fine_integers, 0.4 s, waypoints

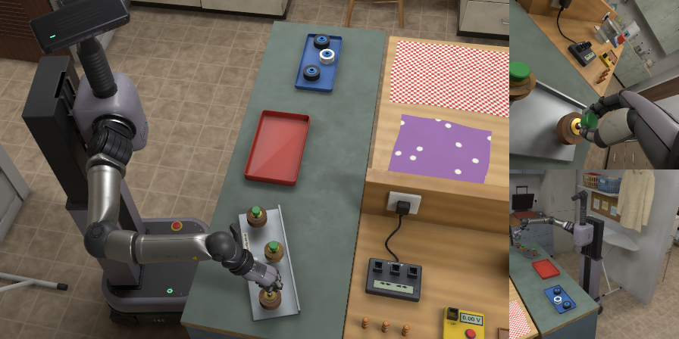R 488 -495 1007, 0 0 -100, 97 -26 0, 14, tips 13 26 104, 20 53 105, 5 53 105, -8 36 47. Base. Camera 560 -1156 2381, -6 60 -80, 100 1 -7
48782,-49465,100721,24938,19082,23,1412,1260,2635,10371,1955,5350,10495,525,5264,10494,-833,3615,4682,0,0,0

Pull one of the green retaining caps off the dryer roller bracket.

45490,-44211,96027,24332,19828,47,32,1375,4211,9867,1870,4471,10293,501,4476,10173,-829,3539,4747,-5,-2,1
